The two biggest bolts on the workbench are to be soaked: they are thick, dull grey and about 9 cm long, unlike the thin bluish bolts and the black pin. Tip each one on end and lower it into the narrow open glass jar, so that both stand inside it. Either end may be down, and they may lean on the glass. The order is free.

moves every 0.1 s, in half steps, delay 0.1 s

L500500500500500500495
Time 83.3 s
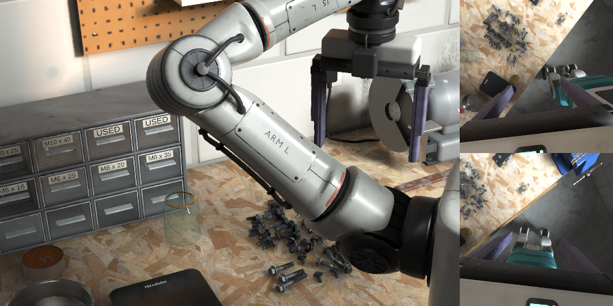C528 R621640489500600500593500462128e687585455 L546633498500600500593500462128e486585457

L496504507500496500500
L493512518500490500480
L488526539501478498500
L479540561501464498477
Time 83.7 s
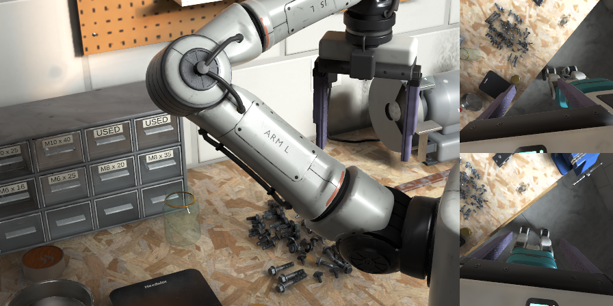C528 R621640489500600500593500462128e687585455 L545636502500600500596500471108e485586459

L472550576501456498500
L468554583501452498484e506498524
L468554583501450498500e510492525
L470554585503450500483e514492530
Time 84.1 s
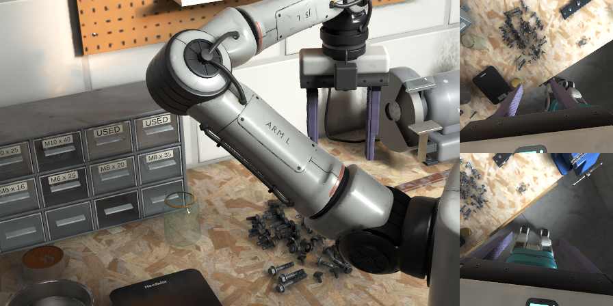C528 R621640489500600500593500462128e687585455 L538648520502600500600498506075e486586464

L469556586503450500500
L467556588503450500484
L469554586503450500500
L469554586503450500478
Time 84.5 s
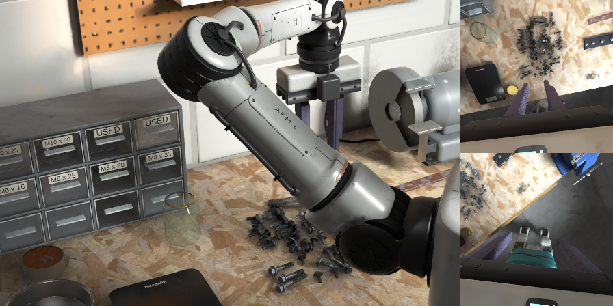C528 R621640489500600500593500462128e687585455 L531660538502600501591498542041e490585474

L469556586504450498500
L469556586504450498500
L469554586503450500500e530508560
L470554588503450500500e535512564
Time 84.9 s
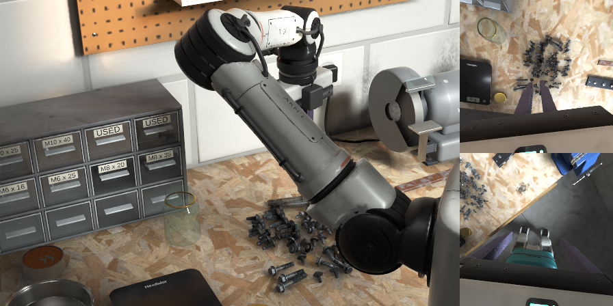C528 R621640489500600500593500462128e687585455 L524672557502600502569497572019e495587487

L470554588504448498500e532520564
L470554588504450498500
L470556585504452498500
L471558580503452500500
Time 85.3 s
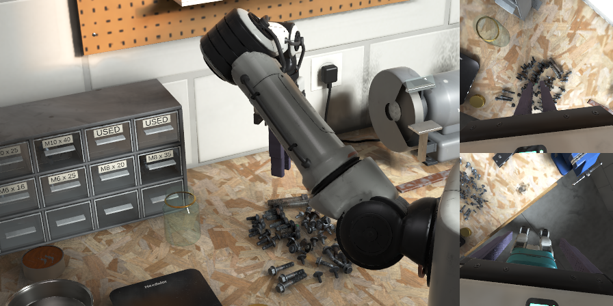C528 R621640489500600500593500462128e687585455 L517684575501600504537496593019e502594502

L476558571503456500500
L482558561504460498500
L486558551504466498500
L488558542503470500500
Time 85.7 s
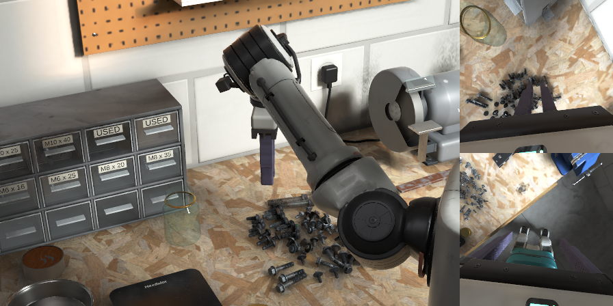C528 R621640489500600500593500462128e687585455 L512697588500600505508495600019e509604514

L492548530503476500500
L494532519503484500500
L497516510
L499506504
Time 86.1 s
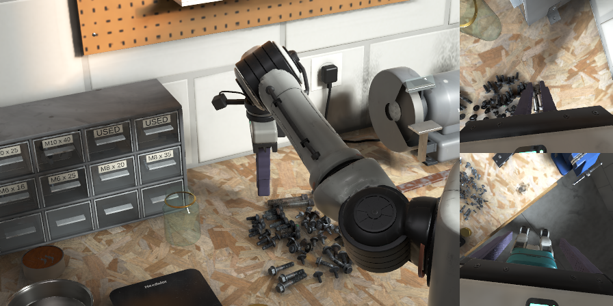C528 R621640489500600500593500462128e687585455 L511705593499600506495494600019e512611519

hold
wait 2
L501506498500498500500
L503512500
L504522501498498499500
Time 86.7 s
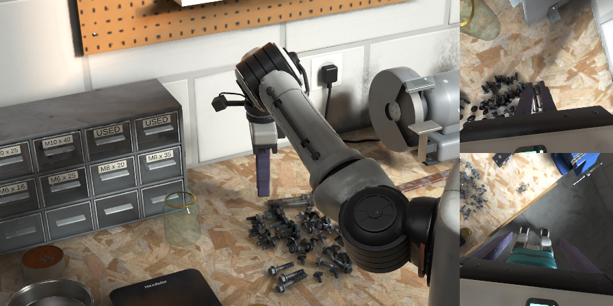C528 R621640489500600500593500462128e687585455 L511706593499600506494494600019e512611519

L506528502498498499500
L504528501500498500500
L502524501
L503516500
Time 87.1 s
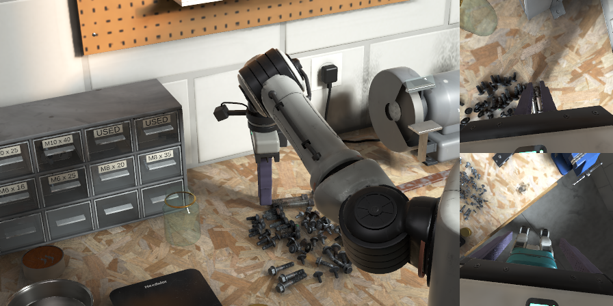C528 R621640489500600500593500462128e687585455 L512711593500600505493495600019e513615520

L504510501
L506504502
L503502500
hold
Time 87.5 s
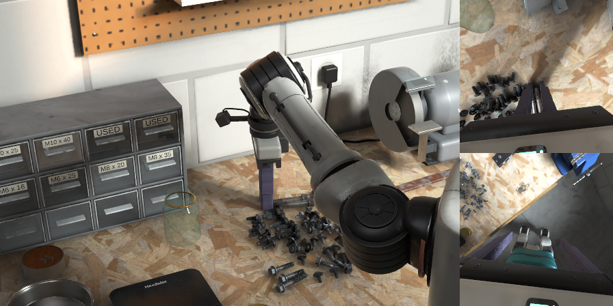C528 R621640489500600500593500462128e687585455 L513713593500600506493494600019e513615521

hold
L500502500499500502496
hold
L500502500500500500500
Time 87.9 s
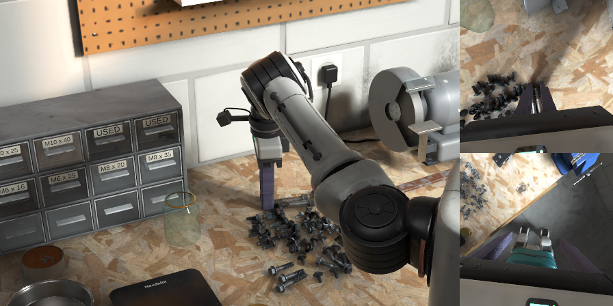C528 R621640489500600500593500462128e687585455 L513713593499600505493495600019e514615521

hold
hold
L500500503500500500497
hold
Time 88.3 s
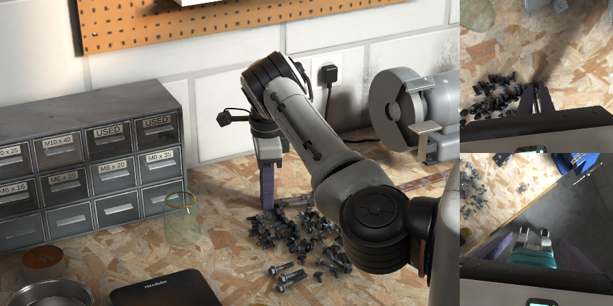C528 R621640489500600500593500462128e687585455 L513713593500600505493495600013e514615521

L500494500
L500484500500500503500
L500468500500500506500
L506456500500500506500
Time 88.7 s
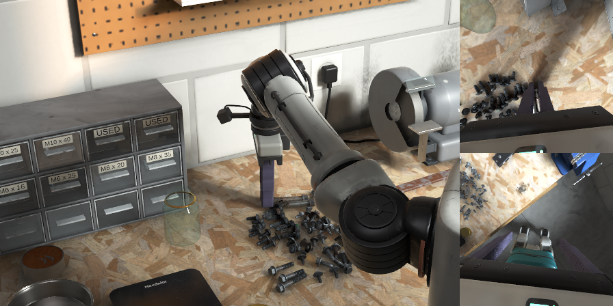C528 R621640490500600500593500462128e687585455 L513709593497600505493495600013e514613521

L511452499499498507500
L516452500498498509500
L520458501499500507500e511480496
L523466501500500506500e502488494
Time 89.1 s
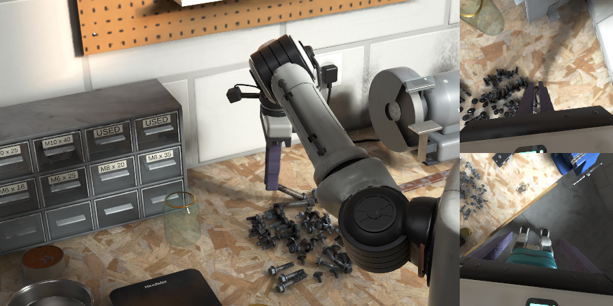C528 R621640489500600500593500462128e687585455 L516700593492600505493495600013e517607519

L521476500e500494497
L517484501499500502500e503498500
L514488502e502500501
L513488500
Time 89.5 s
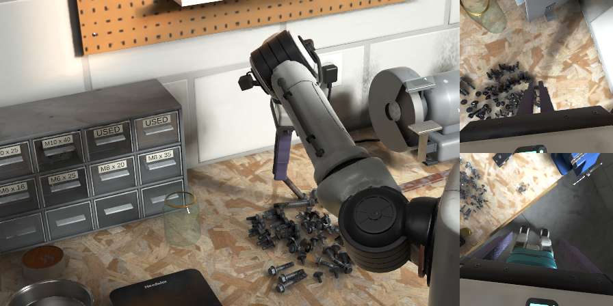C528 R621640489500600500593500463128e687585455 L520696593490599504493495600013e518606519

L511484499e497498497
L508478499e494496495
L504478501e497496495
L503482500
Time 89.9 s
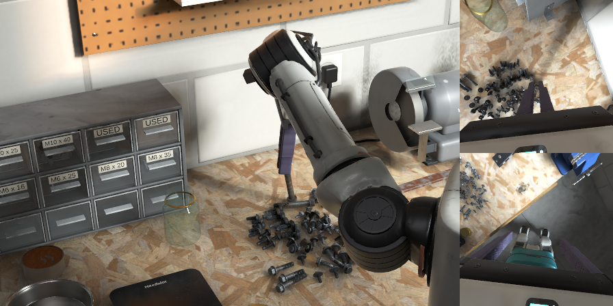C528 R621640489500600500593500462128e687585455 L522692593490599504493495600013e517606519

hold
hold
hold
hold
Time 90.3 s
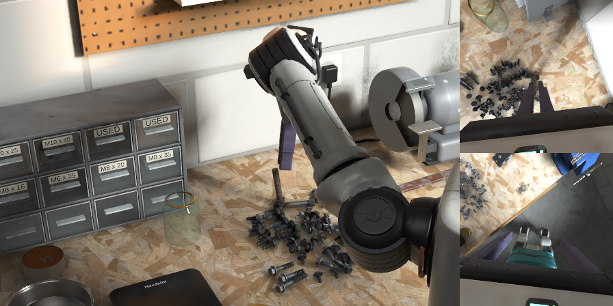C528 R621640489500600500593500462128e687585455 L522690593490599504493495600012e517605518

hold
hold
hold
hold
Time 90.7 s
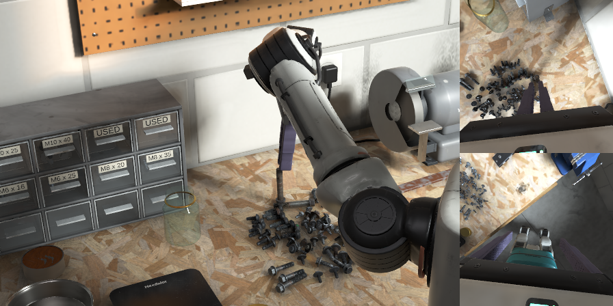C528 R621640489500600500593500462128e687585455 L522691593490599504493495600012e517605518

hold
hold
hold
hold
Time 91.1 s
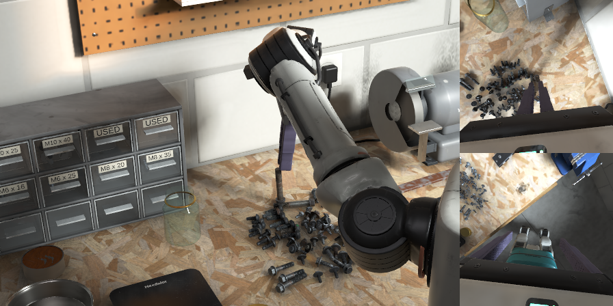C528 R621640489500600500593500462128e687585455 L522691593490599504493495600012e517605518

hold
hold
hold
hold
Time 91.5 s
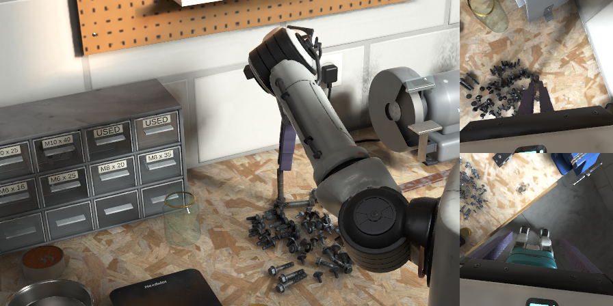C528 R621640489500600500593500462128e687585455 L522691593490599504493495600012e517605518

hold
hold
hold
hold
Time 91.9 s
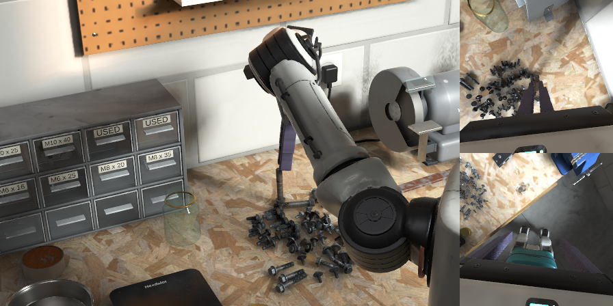C528 R621640489500600500593500462128e687585455 L522691593490599504493495600012e517605518

hold
hold
hold
hold
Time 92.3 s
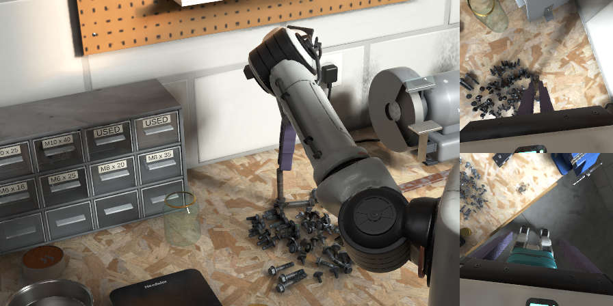C528 R621640489500600500593500462128e687585455 L522691593490599504493495600012e517605518

hold
hold
hold
hold
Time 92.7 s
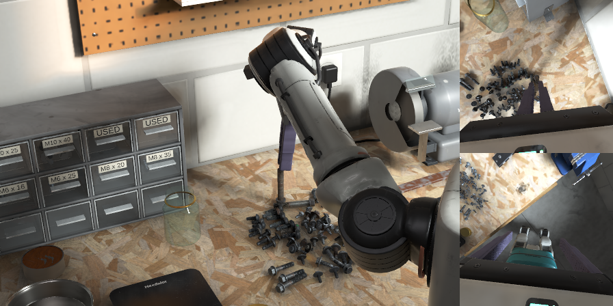C528 R621640489500600500593500462128e687585455 L522691593490599504493495600012e517605518

L500500500500500500509
hold
hold
hold
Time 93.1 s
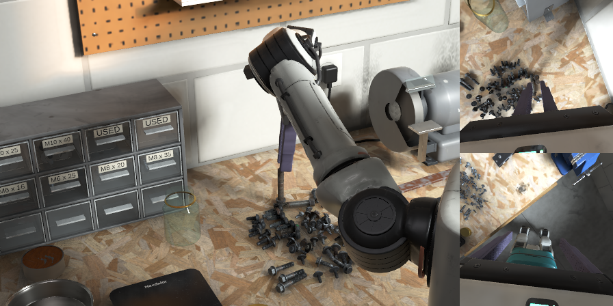C528 R621640489500600500593500462128e687585455 L522691593490599504493495600021e517605518

hold
L497500500499500502500
L493500502497500503500
L486502504496500505500
L486504504493498505500
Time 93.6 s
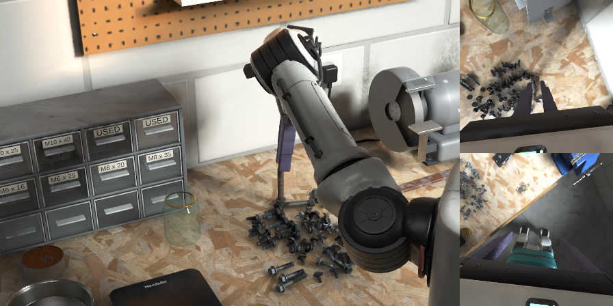C528 R621640489500600500593500462128e687585455 L520691594488599502493497600021e518607519

L487508502493498505500
L490510502
L494512500499500502500
L497512500
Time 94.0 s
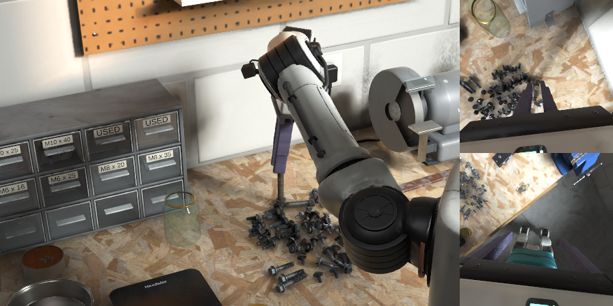C528 R621640489500600500593500462128e687585455 L518693594486599499492500600021e521610522

L502510501
L502506501
hold
hold
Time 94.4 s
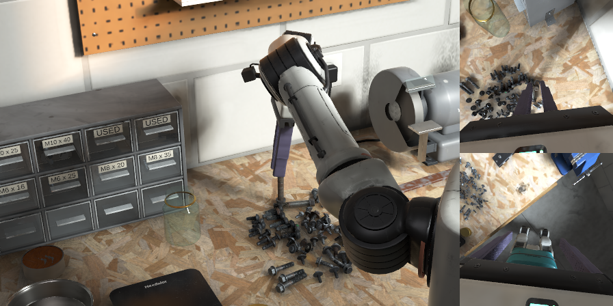C528 R621640489500600500593500462128e687585455 L519694594486599499492500600021e521611522

L498500499500500500496
hold
hold
hold
hold
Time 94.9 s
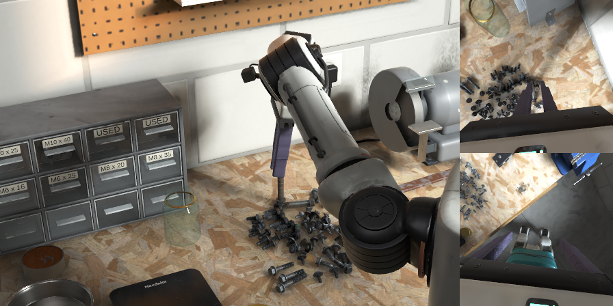C528 R621640489500600500593500462128e687585455 L518694594486599499492500600017e521610522

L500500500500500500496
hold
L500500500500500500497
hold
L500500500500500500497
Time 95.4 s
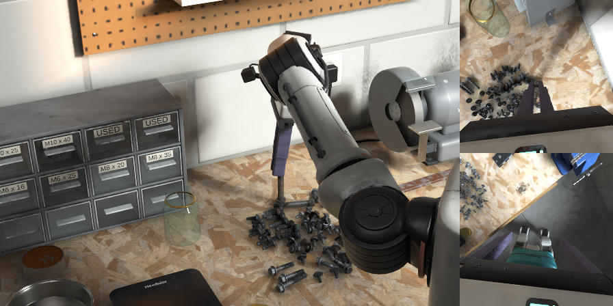C528 R621640489500600500593500462128e687585455 L518694594486599499492500600013e521610522

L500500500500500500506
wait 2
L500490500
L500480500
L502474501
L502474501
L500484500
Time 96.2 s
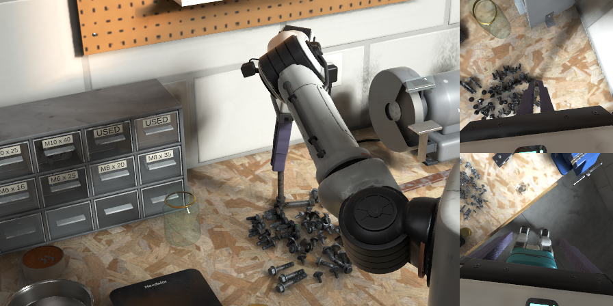C528 R621640489500600500593500462128e687585455 L519690594486599499492500600013e521609521

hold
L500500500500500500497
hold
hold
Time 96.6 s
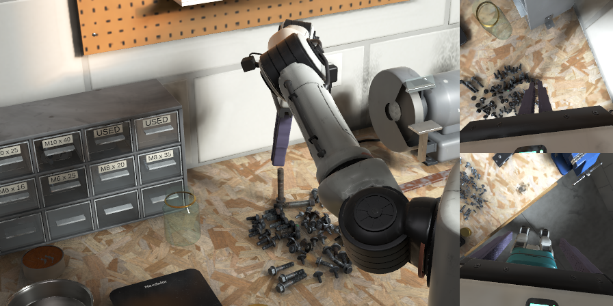C528 R621640489500600500593500462128e687585455 L519689594486599499492500600003e521608521

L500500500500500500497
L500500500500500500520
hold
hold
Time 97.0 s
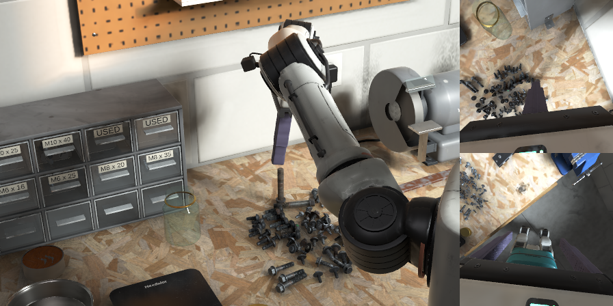C528 R621640489500600500593500462128e687585455 L519689594486599499492500600000e521608521

hold
hold
hold
L500502500
L500506500
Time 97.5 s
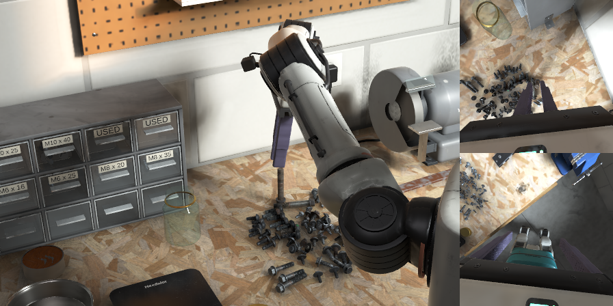C528 R621640489500600500593500462128e687585455 L519689594486599499492500600021e521608521

L502510501
L502516501
L502520501
L500524500
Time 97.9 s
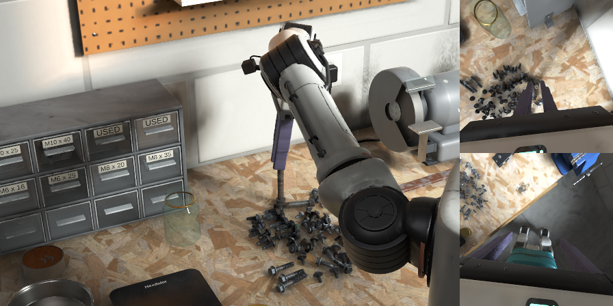C528 R621640489500600500593500462128e687585455 L519692594486599499492500600021e521610522

L500520500
L500514500
L500508500
hold
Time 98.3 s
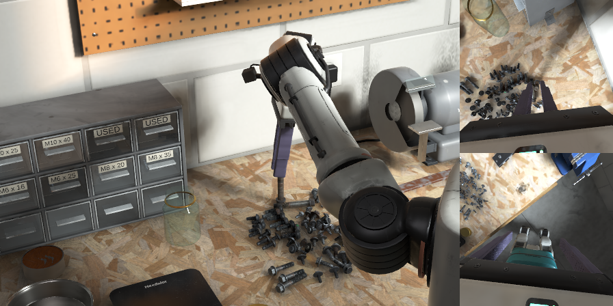C528 R621640489500600500593500462128e687585455 L519695594486599499492500600021e521611522

hold
L500500500500500500493
hold
hold
hold
